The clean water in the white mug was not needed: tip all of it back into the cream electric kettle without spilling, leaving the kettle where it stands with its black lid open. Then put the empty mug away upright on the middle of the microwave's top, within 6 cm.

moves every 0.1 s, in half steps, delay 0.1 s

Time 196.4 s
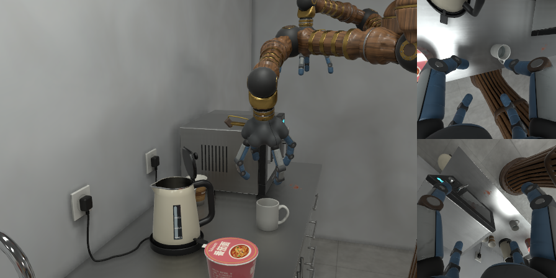C513 R606527691500600500468500405195t500390679i609500679m500609679r391500679e693474746 L548591544509593535461471588113t500566679i566500679m500434679r434500679e577497611

L517562573511478495500
L518562574511478495500
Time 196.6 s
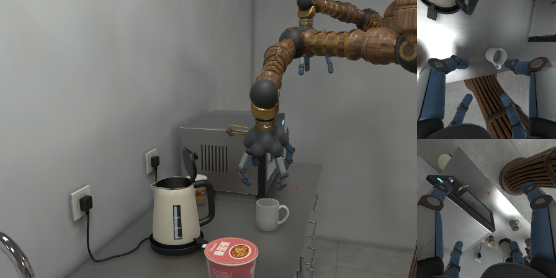C513 R606526691500600500468500405195t500390679i609500679m500609679r391500679e693474746 L549598553508592539453469583113t500566679i566500679m500434679r434500679e581498614

L518566574509478496500
Re497502499 L518562574509478496500e540526528
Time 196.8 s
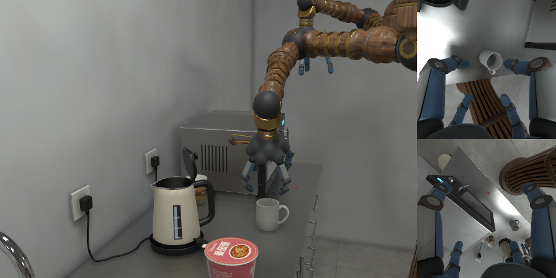C513 R606527691500600500468500405195t500390679i609500679m500609679r391500679e693473747 L551606561507590543446468578113t500566679i566500679m500434679r434500679e584499616

L517556565509482496500e534526523
L515550555508484497500
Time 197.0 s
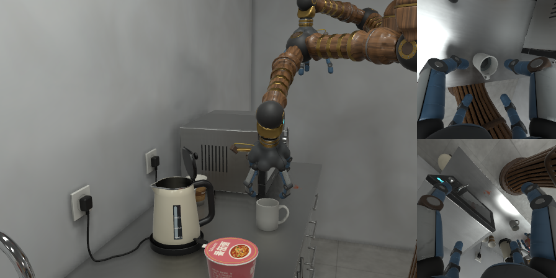C513 R606527691500600500468500405195t500390679i609500679m500609679r391500679e693473747 L553613570506589546439466572113t500566679i566500679m500434679r434500679e588502619

L511538538506488498500
L506528520504494499500
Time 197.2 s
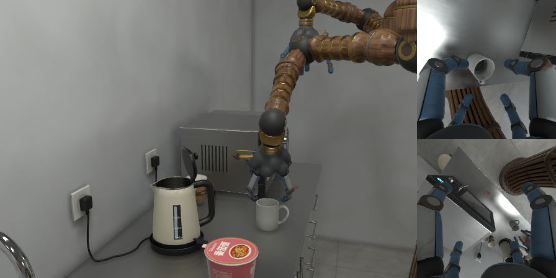C513 R606527691500600500468500405195t500390679i609500679m500609679r391500679e693473746 L555618576504587549434466567113t500566679i566500679m500434679r434500679e591504621

L503516505
hold
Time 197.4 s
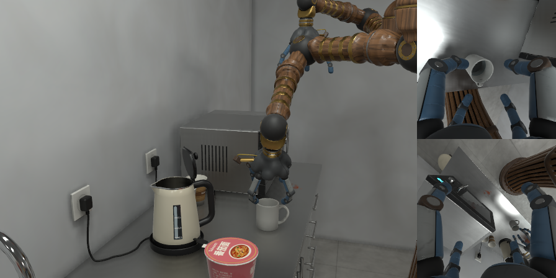C513 R606527691500600500468500405195t500390679i609500679m500609679r391500679e692473746 L555620578503587550433465566113t500566679i566500679m500434679r434500679e592505622

L502500499
hold
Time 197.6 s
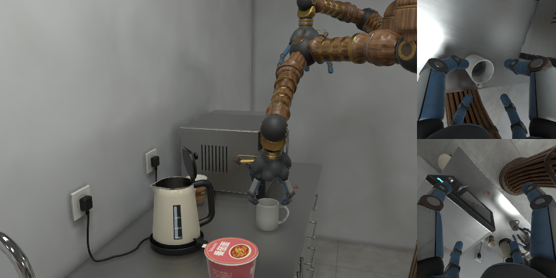C513 R606527691500600500468500405195t500390679i609500679m500609679r391500679e692473746 L555621578503587550433465566113t500566679i566500679m500434679r434500679e592505622

hold
hold
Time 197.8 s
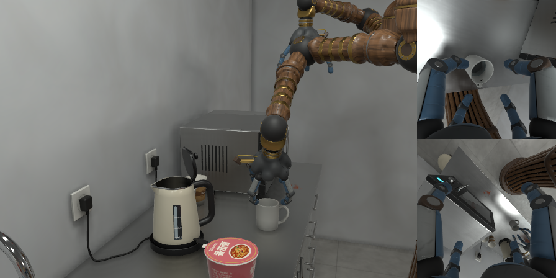C513 R606527691500600500468500405195t500390679i609500679m500609679r391500679e693473746 L555621578503587550433465566113t500566679i566500679m500434679r434500679e592505622

L501498494
R503496493 L502498492
hold
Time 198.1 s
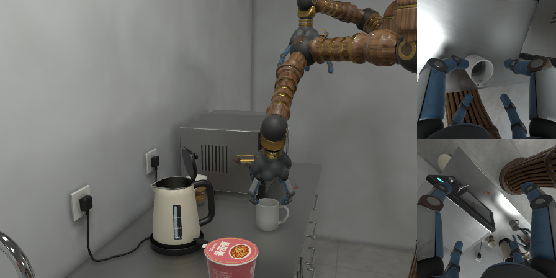C513 R606527691500600500468500405195t500390679i609500679m500609679r391500679e693473746 L555621578503587550434465566113t500566679i566500679m500434679r434500679e592505622

hold
hold
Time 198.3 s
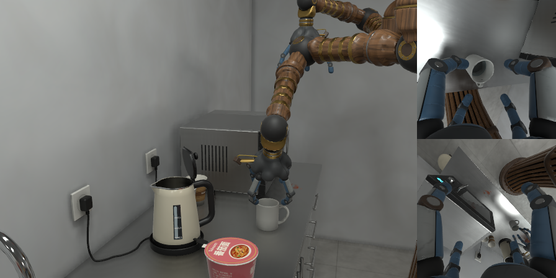C513 R606526691500600500468500405195t500390679i609500679m500609679r391500679e692473746 L555621578503587550433465566113t500566679i566500679m500434679r434500679e592505621

L502510506
R502498496 L500524514
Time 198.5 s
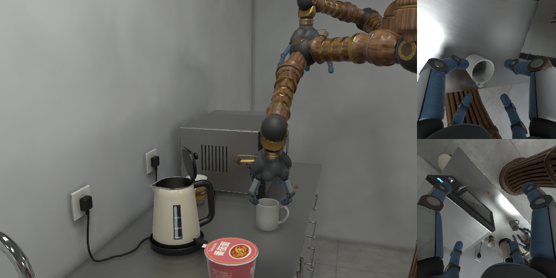C513 R606526691500600500468500405195t500390679i609500679m500609679r391500679e693473746 L555621578503587550433465566113t500566679i566500679m500434679r434500679e592506621

L499546517
L498564516t500497500i497500500m500503500r503500500
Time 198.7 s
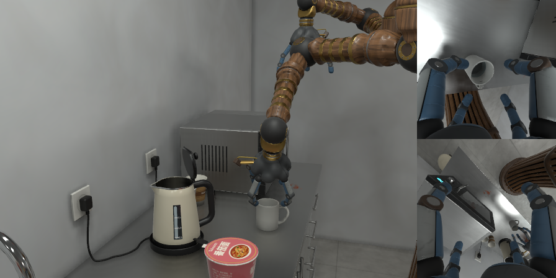C513 R607526691500600500468500405195t500390679i609500679m500609679r391500679e693473746 L555623579503587550434465566113t500566679i566500679m500434679r434500679e592507622

L498570508t500495500i495500500m500505500r505500500
L500562500t500495500i495500500m500505500r505500500
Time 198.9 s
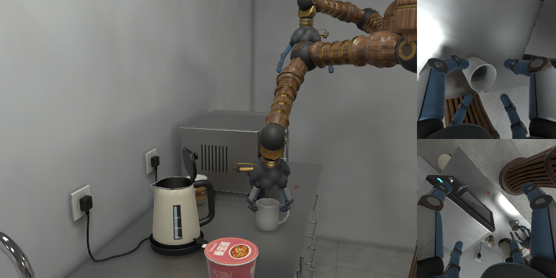C513 R607526691500600500468500405195t500390679i609500679m500609679r391500679e693473746 L555631582504587550433465566112t500566679i566500679m500434679r434500679e593511622

L501544497i495500499m500504499r505500499
L503528498t500490498i485500497m500515497r515500497
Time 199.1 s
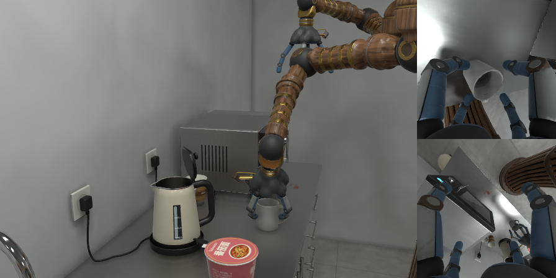C513 R606526691500600500468500405195t500390679i609500679m500609679r391500679e692473746 L554638582504587550433465566105t500562679i562500679m500438679r438500679e592517621

L503514498t500498500i496500500m500504500r504500500
Lt500501501i503500501m500498501r497500501
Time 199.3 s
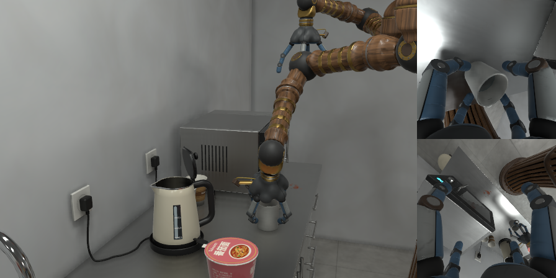C513 R606526690500600500468500405195t500390679i609500679m500609679r391500679e693473746 L554641582504587550433465566097t500559678i558500678m500442678r442500678e592519620

hold
Lt500498500i497500500m500503500r503500500
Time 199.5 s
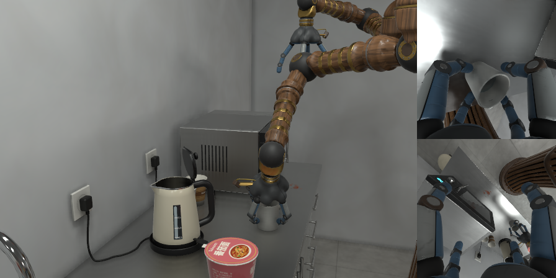C513 R607526691500600500468500405195t500390679i609500679m500609679r391500679e693473746 L555642582503587550433465566094t500558679i556500678m500444678r444500678e592520620

Lt500495500i495500500m500505500r505500500
Lt500495500
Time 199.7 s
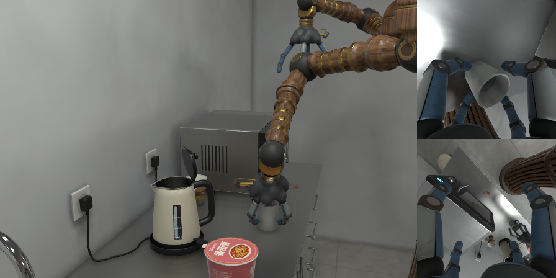C513 R607526691500600500468500405195t500390679i609500679m500609679r391500679e693473746 L555642582503587550434465566098t500559679i559500679m500442679r441500679e592520620

Lt500495500i495500500m500505500r505500500
Lt500495500i495500500m500505500r505500500
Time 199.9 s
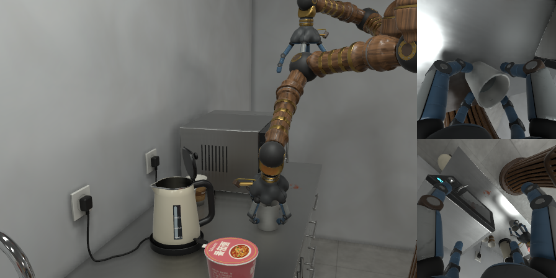C513 R606526691500600500468500405195t500390679i609500679m500609679r391500679e692473746 L554642582503587550434465566089t500555679i554500679m500446679r446500679e592520620

Lt500495500i495500500m500505500r505500500
Lt500495500i495500500m500505500r499500500
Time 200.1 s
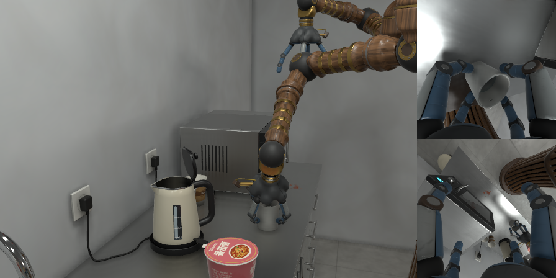C513 R606526691500600500468500405195t500390679i609500679m500609679r391500679e693473746 L554642582503587550434465566084t500552679i551500679m500449679r448500679e592520620

Lt500500499i495500500m500505500r499500500
Lt500494498i493500498m500507498r508500498
